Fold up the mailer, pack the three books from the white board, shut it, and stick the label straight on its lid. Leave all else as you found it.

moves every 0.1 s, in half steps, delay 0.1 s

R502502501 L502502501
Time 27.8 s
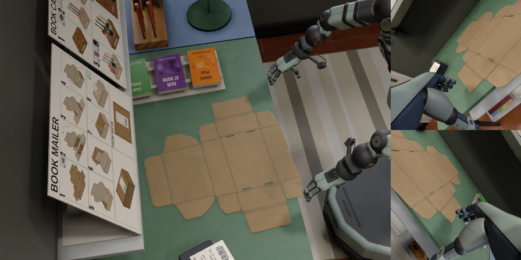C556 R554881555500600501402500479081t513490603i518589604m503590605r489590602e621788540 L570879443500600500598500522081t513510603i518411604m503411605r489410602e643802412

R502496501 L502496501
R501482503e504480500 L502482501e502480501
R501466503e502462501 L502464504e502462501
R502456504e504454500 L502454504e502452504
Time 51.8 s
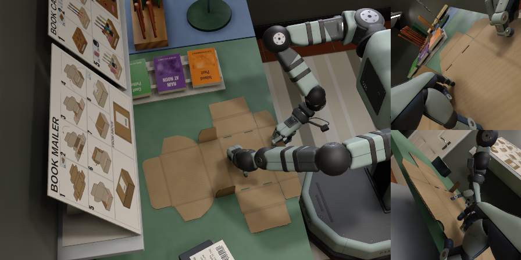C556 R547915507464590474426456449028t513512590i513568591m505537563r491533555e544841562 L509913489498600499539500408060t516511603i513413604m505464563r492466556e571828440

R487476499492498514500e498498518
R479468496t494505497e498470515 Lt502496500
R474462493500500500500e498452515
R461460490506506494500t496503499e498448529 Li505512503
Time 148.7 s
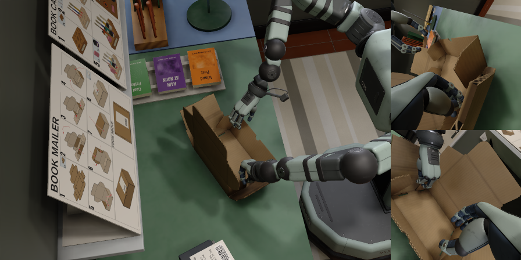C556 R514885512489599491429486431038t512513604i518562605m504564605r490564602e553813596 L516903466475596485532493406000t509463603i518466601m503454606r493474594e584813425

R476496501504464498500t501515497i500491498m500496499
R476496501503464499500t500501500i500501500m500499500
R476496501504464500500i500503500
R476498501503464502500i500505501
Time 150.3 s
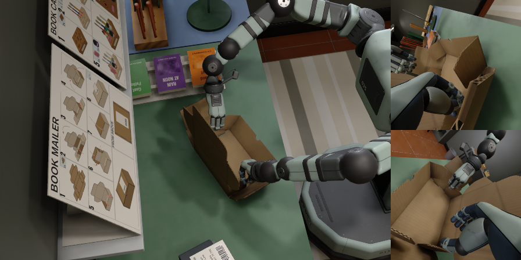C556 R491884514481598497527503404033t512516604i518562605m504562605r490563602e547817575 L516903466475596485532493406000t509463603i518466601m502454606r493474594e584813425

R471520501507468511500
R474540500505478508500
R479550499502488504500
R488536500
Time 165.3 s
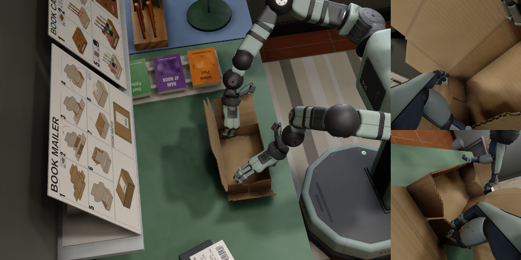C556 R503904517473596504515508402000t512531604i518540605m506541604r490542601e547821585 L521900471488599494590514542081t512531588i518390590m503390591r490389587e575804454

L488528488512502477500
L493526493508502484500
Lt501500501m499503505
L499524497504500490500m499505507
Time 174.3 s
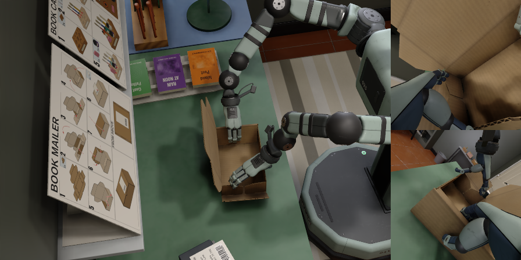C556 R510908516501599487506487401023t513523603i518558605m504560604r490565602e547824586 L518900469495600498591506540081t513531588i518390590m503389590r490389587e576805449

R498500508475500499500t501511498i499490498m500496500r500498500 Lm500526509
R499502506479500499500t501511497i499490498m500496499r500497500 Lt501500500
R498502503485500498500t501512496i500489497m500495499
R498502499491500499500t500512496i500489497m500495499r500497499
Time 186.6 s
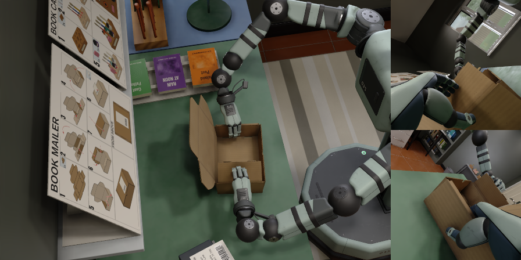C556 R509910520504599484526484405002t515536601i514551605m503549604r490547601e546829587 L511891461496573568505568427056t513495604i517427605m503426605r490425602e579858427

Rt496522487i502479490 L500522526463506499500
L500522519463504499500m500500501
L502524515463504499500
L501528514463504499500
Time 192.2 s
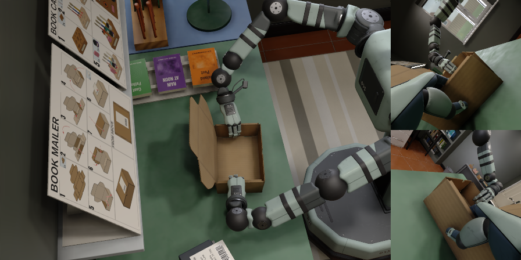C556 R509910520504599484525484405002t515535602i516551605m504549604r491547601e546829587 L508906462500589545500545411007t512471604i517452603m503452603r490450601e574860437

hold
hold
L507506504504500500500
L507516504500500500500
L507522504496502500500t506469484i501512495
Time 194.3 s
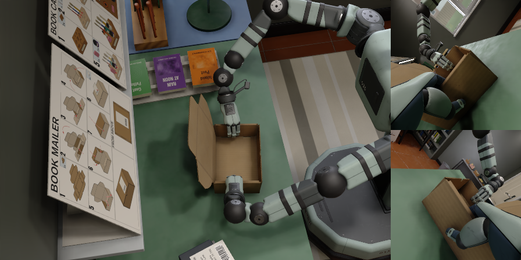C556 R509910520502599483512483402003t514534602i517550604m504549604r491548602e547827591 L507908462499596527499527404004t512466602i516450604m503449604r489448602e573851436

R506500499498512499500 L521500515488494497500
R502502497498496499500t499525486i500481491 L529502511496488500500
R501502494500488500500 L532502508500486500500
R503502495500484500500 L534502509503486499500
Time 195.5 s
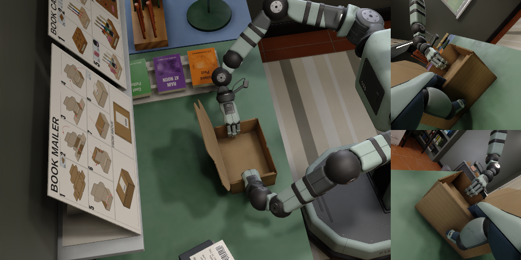C556 R508910521504599484521483404004t512532602i517548604m504549604r491550602e546828588 L520908465496598518521518404004t513467602i516451604m503450603r489450601e576823431

Ri500484492
Rt502520490i501488495m500497498 L502502504503498499500t503478490i501511496m500503499r500501500
R503500495t500507498i499496499m500499500r500499500 L502500504504498500500t501492497i500504499m500501500
R504500498496500500500t499500500i496500500m500501500r500501500 L502498504504500500500t500501500i499500500m500499500r500499500
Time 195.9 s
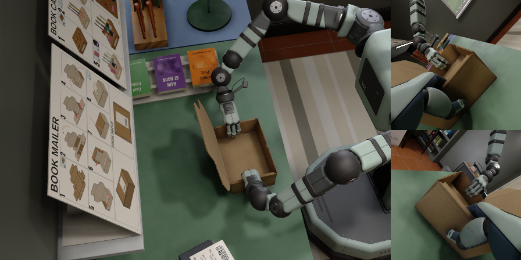C556 R508910521504599483521483404004t513532602i520548604m504549604r491549602e546829588 L520908465496598519521519404004t513467602i516451604m503450603r489449601e576823431

R503498499494500499500t499500500i499501500 L502498504504500500500i499499500
R502498501t500500499i499501500m500501500r500501500 L502498504504500500500i500499500m500499500r500499500
R502498501500500500500t500500499i499501499m500501500r500502500 L503498502500500500500t500499499i500499500m500498500r500498500
R503498499503500502500t500499499i499502499m500503500r500503500 L503498499496500500500t500501499i500497500m500497500r500496500
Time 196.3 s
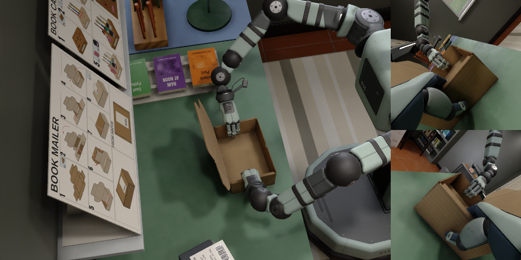C556 R508909521505598481521480404009t512529603i516550605m504551605r490551602e546829589 L520907465496598522522522405009t512471603i515450604m503449603r489449601e577824430

R504498498506500501500t500494500i500508500m500508500r500508500 L502498501494500499500t500508500i500491500m500492500r500493500
R502494497508500502500t500488501i501513500m500512500r500509500 L503494502494500499500t500513501i501488500m500490501r500491501
R501476498508500502500t501487501i501514500m500512499r499508500 L502478501491500499500t500511502i502491501
R503456499506500501500t501490501i502509500m500509499 L503460499491500499500i502496501m500496501r500496500
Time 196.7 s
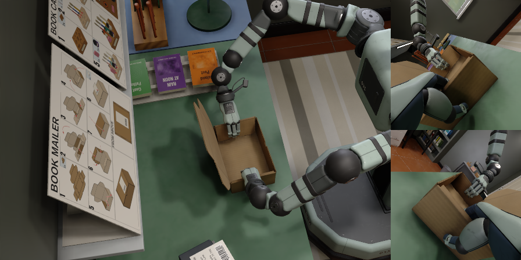C556 R508908520504599485522484404024t512522603i516558605m504559605r490558603e546827588 L520906465497598518521518404023t512477603i516442604m503442604r489442602e576822431

R504440500t501495501i501501501m500501500r499502499 L504444500r500498500
R503438507500500500500t500503501i501500501m500501501r500499499 L507442497503500499500
R504454524496500500500t501518498i500493500m500496500r500498499 L514460481506500501500
R505476538492500498500t502530493i500487498m500493499r500497500 L520482468508500502500
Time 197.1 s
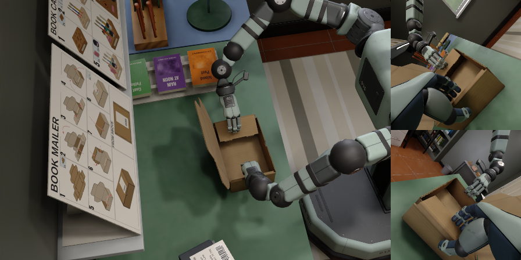C556 R508895521503599487522486403039t513513605i518566605m504566605r489562602e549818591 L520894465497599516522516404033t512484604i518438605m503438605r489438602e580812431

R504492528t503533488i500482496m500490498r500496500 L516496474506500501500
Rt499489502i500502501m500500501r500502501
R502502501i500509502
Rr500503500
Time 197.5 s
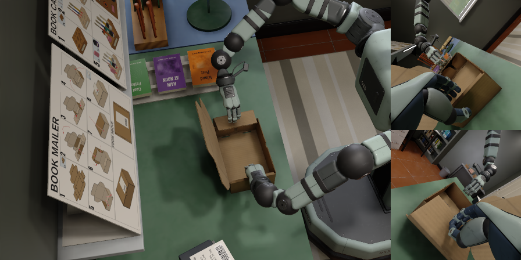C556 R509893526505599484521483404012t514533601i518555604m504560604r489561602e551818594 L523893460496598519521519404033t512484605i518438605m503438605r489437602e582812428

hold
Rt500497500
R503500502 L503500499
R505500503 L504500498
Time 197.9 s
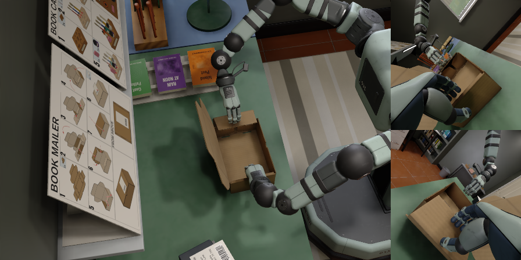C556 R509893526505599484521483404033t513517605i518562605m504562605r489563602e551818594 L523893460496598519521519404033t512484605i518438605m503438605r489437602e582812428

hold
hold
hold
R501514503 L502514501
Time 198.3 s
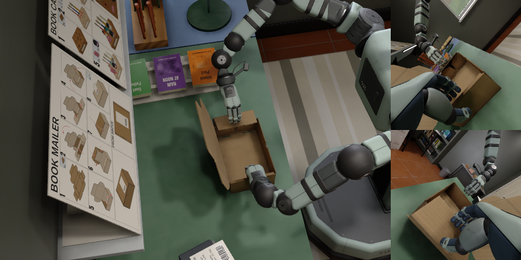C556 R509893526505599484521483404033t513517605i518562605m504562605r489563602e551817594 L523893460496598519521519404033t512484605i518438605m503438605r489437602e582812428

R501526506500502500500 L502524504500502500500
R502528504 L501526503
R502524501 L501524503
R503528499 L502528501m500499502
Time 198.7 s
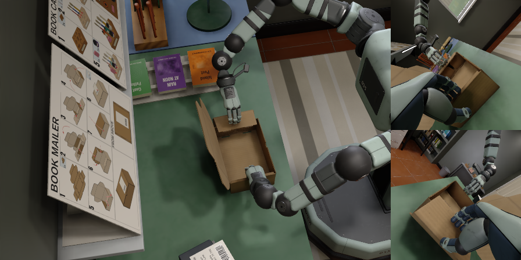C556 R509896527503598483521483404033t513517604i517563605m504562605r489563602e550819594 L523895461495598520520520404033t512484605i518438605m503439604r489437602e581815428

R501534498 L501532498
R501538498 L501536498
R501542498 L500540500m501497503
Li500498501
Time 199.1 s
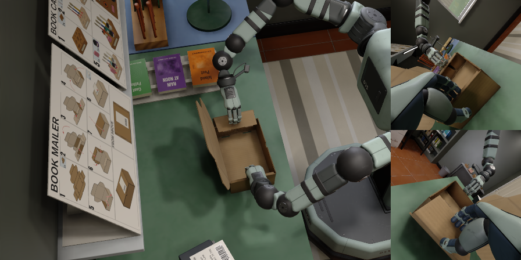C556 R509896527503598482521482404034t513516604i518562605m504562605r489563602e550820593 L523896461494598521520522404031t512484605i518439605m503440603r489437602e580817428

R501542498 Lm501495504
Li500497501m500495505
hold
R501540498t500498501i500503501m499505501r500503500 Li500496501m500494506
R503524502t499494501i501508501m499509501r500506500 L502530497m500493506
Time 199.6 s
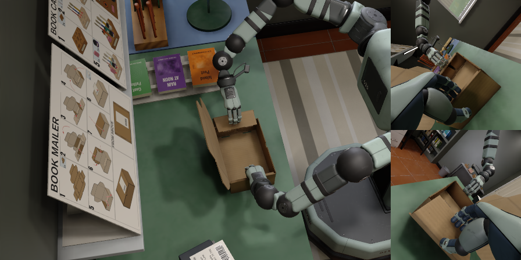C556 R509896527503598482521482404034t513515604i518562605m504562605r489563602e550820593 L522896461493598521520522404031t512484605i518439605m503440602r489437602e580817428

R504508505500500496500t499489501i501513501m499514501r500509500 L502524497
R502498508491500495500t500485500i501516500m500516500r500509500 L501522498i500497501m500492506
R500492512482500496500t501484499i500514499m500514499
R496492514471500494500t501495499i500503499 Li500501500m499492506
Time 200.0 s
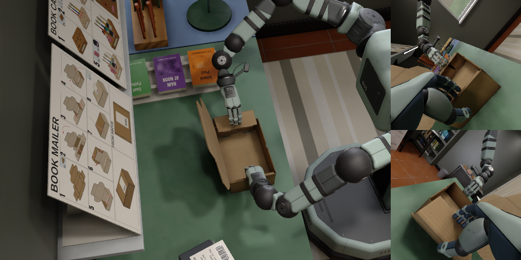C556 R510895528506597477520476405062t512503605i518577605m503578605r489573602e551822597 L522896461494598521520522404034t512484605i518435606m504439604r489437602e581816427

R494502513465500492500t500501500i499497500m500498500 Li500502499
R494510513465500492500t500504500m501494500 Li500502499m499491505
R493512512465500492500i500497500m501493500 Lm498490505
R493512512465500492500m500496500 Lm498489505
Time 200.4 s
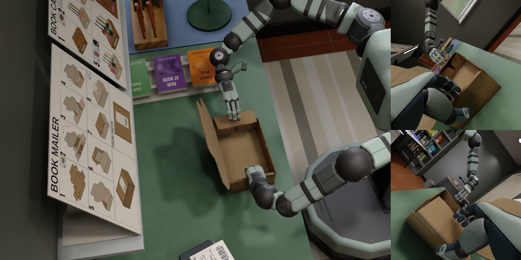C556 R509895529510589455519454413059t512504604i517575605m503576605r489574602e551831603 L522895461494598521520521404032t512484605i518437605m504440605r489437602e581815428

R493514512465502492500i500499500 Lm498488504
R494516510465502492500 L503528499m498488504
R494520506466500493500
R499526494480500495500 Lm498487504
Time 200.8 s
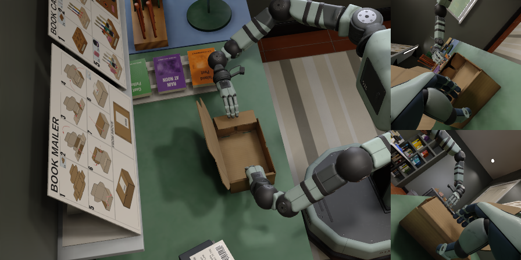C556 R508897531515572432515430430056t513505604i518574605m503574605r489574602e554853605 L522895461494598521520521404033t512484605i518437605m504440606r489437602e581815428

R503526480497500498500
R504514470512500503500
R504506467525500506500 Lm498486503
R504500467534500507500
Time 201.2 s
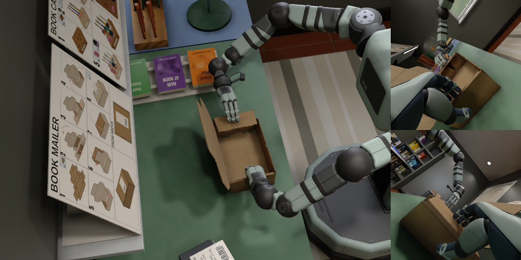C556 R509900526514574434516433428056t513505604i517574605m503574605r489574602e553854603 L522895461494598521520521404033t512484605i518437605m504439605r489437602e581815428

R505498468535500508500e488422488 Lm497486503
R506500471537500509500e491422480
R508502472535500508500 Lm498487504
R506504471536500506500
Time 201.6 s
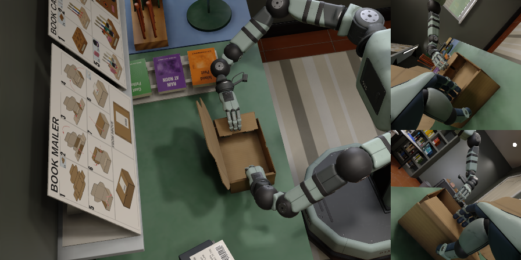C556 R510900520509591458519458411057t512504604i517574605m503574605r489574602e549835598 L523896461495598521520521404034t512484605i518437605m503437605r489437602e581815428

R505508473534500507500
R502506482523500505500
hold
R500502500
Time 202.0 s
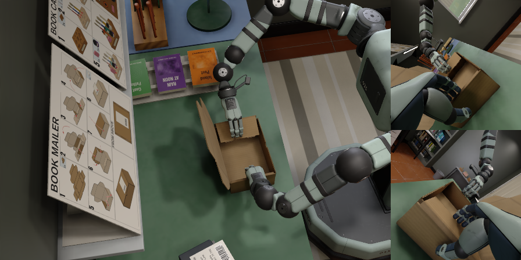C556 R510901517506597475520474405057t513504604i517574605m503574605r489574602e547827592 L523896461495598521520522404034t512484605i518437605m503436605r489437602e581815428

Rt500502500 Lm499488505
Ri500498500m500498500r500498500 Lm499489505
R499502497502500501500t500501500i500495500m500495500r500495500
R500502496506500501500i500495500r500495500
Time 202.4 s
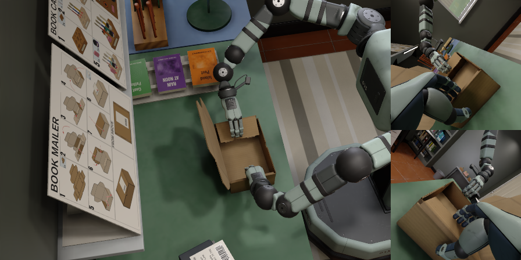C556 R510901517506597475520474405056t513504604i517573605m503573605r489573602e547827592 L522896461494598521520521404034t512484605i518437605m503437605r489437602e581815428

R499510497508500502500i500495500m500495500r500495500
R499520502508500502500i500495500m500495500r500495500
R498526503511500502500i500495500m500495500r500495500
R498526503513500501500i500495500m500495500r500495500
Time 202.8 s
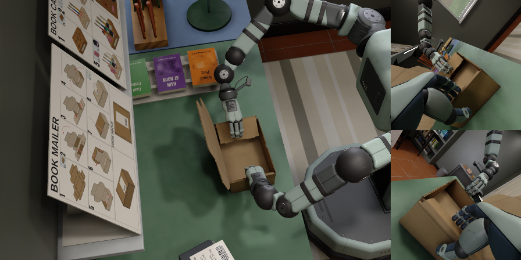C556 R510903517504598481520481404049t513504604i517566605m503567605r489566602e547825589 L522895461494598521520522404034t512484605i518437605m503437606r489437602e581815427

R500524504518500502500t500508500i500497500m500499500r500496500 Lm499489504
R500520504521500504500t500509500
R500514500525500506500t500510500i500497500m500499500r500497500
R500514500526500507500t500507500i500495500m500497500r500496500
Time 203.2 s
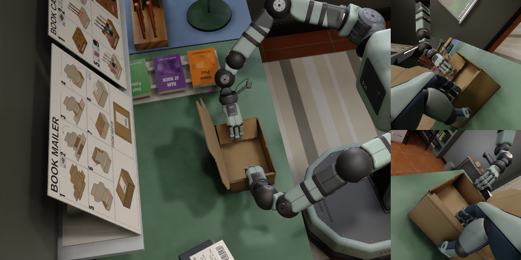C556 R510907518502600497521496402039t513513604i517563605m503565605r489562602e546822582 L522895461494598521520522404034t512484605i518437605m503437606r489437602e581815427

R499510502525500506500t500506500i500495500m500496500r500495500
R499508502518500502500t500506499i500495499m500495499r500495500 Lm499490504
R498504503503500499500t501506499i500495499m500495500r500495500
R498502508489500498500t501507499i500494499m500495500
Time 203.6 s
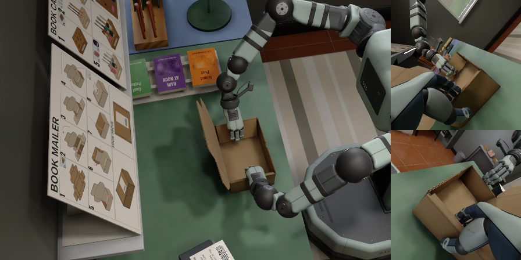C556 R510908519499600508520508402028t513518604i517558605m503559604r489557602e546819577 L522895461494598521520522404034t512484605i518437605m503436606r489437602e581815427

R496500510479500496500t500507499r500498499
R496500510473500495500t500508498i500494499m500496499r500498499
R496500510473500495500t500509498i500494499m500496499r500498499 Lm499491503
R495500511473500495500t500509498i500493499m500496499r500499500
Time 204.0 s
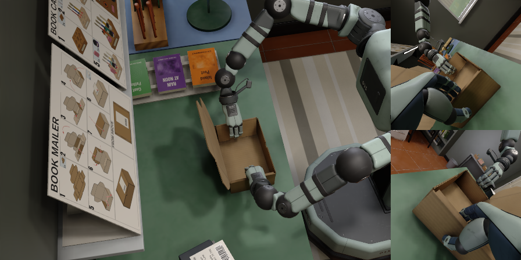C556 R510908520503600491520491403019t513523603i517554604m503555604r489554602e546824585 L522895461494598521520522404034t512484605i518437605m503437605r489437602e581815427

R495500511474500493500t501509498i500493498m500496499
R496500510477500495500t501509498i500492498m500496499r500499500
R498502508480500497500t500509498i500492498m501496500
R499502506485500498500t500509498i500492498
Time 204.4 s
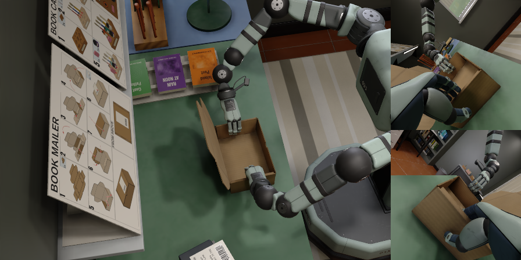C556 R510907521506596474520473406008t513529602i518549604m503551604r489553602e547831592 L522896461494598521520522404034t512484605i518437605m503437605r489437602e581815427

R500502504492500498500t500510497i499492498m500496500r500499500 Lm498491504
Rt501511497i499491497m500495499
Rt501512496i499489496m500494498r500499500
Rt501514495i500488496m500494498r500498500
R499504502498500499500t501515494i500487495m500493497
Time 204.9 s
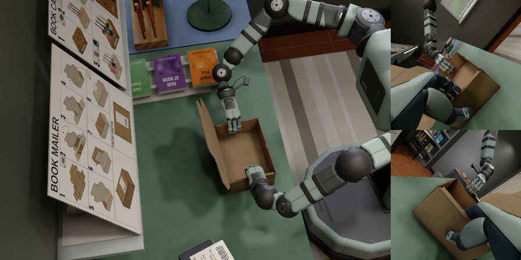C556 R510907522507595471520470407005t513531603i517548604m503549604r489552601e547832593 L522896461494598521520522404034t512484605i518437605m503437605r489437602e581815428

R499514502492500498500t502516493i499486494r500498500
R498526503486500496500t502518493i498485494m501492497r500498500
R498534503486500496500t502519492r500498499 Lm499492504
R498542503490500496500t503521491r500497499
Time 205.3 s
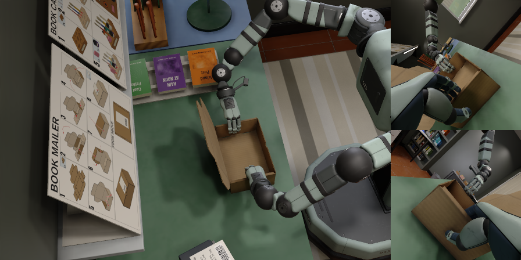C556 R510908521508593464520463409004t513531603i516547604m504547604r489550602e547837595 L523896461494598521520521404034t512484605i518437605m502437605r489437602e581816428

R497548505t503523490i501484494 Lm500492504
R499554506 Lm501492504
R498558503503502495500t503524489i502483493m500492497 Lm501493503
R498562503506502494500t503525488
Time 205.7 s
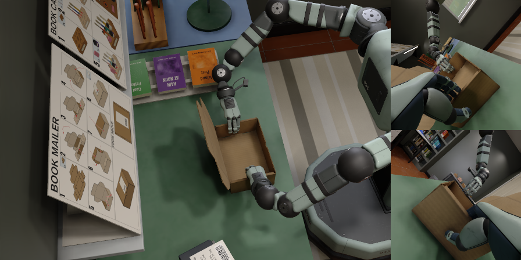C556 R510908521506593463521462410004t513530602i514547604m504547604r489549601e547837594 L523895461493598520520521404034t512484605i518437605m502436606r489437602e580816428

R501560503504502493500t503526488i501482492m500492496 Lm502494503
hold
R505556503499500494500t502526487m500491495r501497499
R502556504
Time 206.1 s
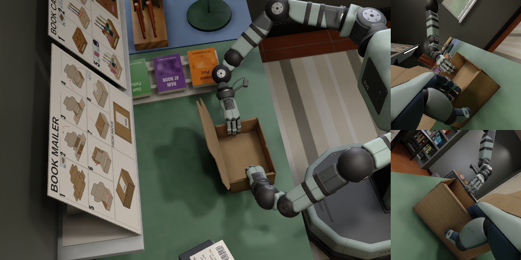C556 R509909521506594466520466408003t515531602i519547605m504547605r489549601e547837593 L523895461493598520520521404034t512484605i518437605m503437606r489437602e580816428

R503554502t501520491i498486494m500493497r500498499 Lm501494503
R503546502505500496500t500507498i499495498m500498499r500499500
R504534500509500496500t500499500i501500500m501500500r499500500 Lm501494502
R504524498513500498500i501500500m501500500r500501500
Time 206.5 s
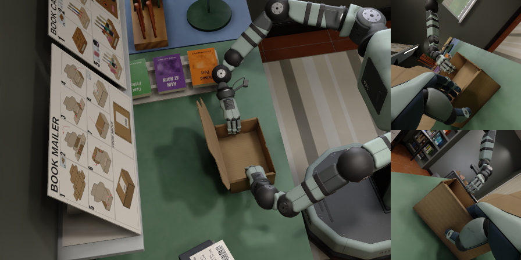C556 R509909521505594467521467408004t515532602i519548605m503548605r489550601e547836593 L522895461494598520520521404034t512484605i518437605m503437606r489437602e580816428

R504508498512500500500t500499500i501500500m500501500r500501500
R503494499509500501500i500501500r500502500
R503492499509500501500t500498500i499503500m500503500r500504500 Li500501500
R502492497508500502500t500492501i499509500m500509499r500507500
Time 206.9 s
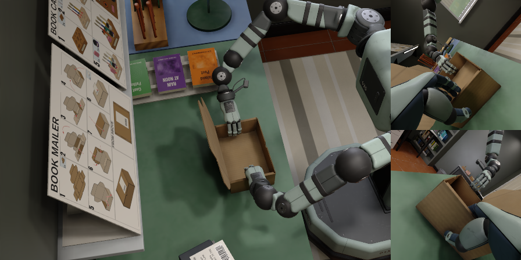C556 R509910521506597476520476405009t514529602i520550605m504550605r489551601e546832590 L522896461494598521520522404034t512484605i518437605m504437604r489437602e581816427

R502492497510500504500t499486502i499512500m500512500r500510501 Lm499495504
R501492498511500502500
R501490498509500501500t499494501i499505500r500505500
R501476498508500502500t499499500e504474500
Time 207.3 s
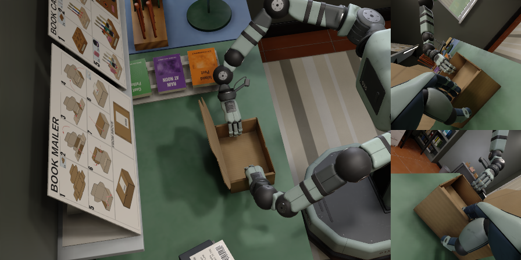C556 R510908521504599483521483404031t514517604i519560605m504560605r489560602e547827588 L522896461494598521520521404034t512484605i518438605m504437605r489437602e581815428

R500460500506500501500t499501500 Lm499494504
R500442500
R501438506
R501458524497500498500 Lm499494504
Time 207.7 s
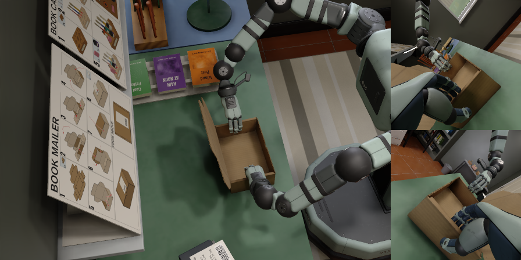C556 R510897521503599487521487403033t513516604i518562605m504562605r489562602e549818590 L522896461494598521520521404033t512484605i518438605m504437605r489437602e581815428

R503484542492500498500
R501498533 Lm499495504
hold
hold
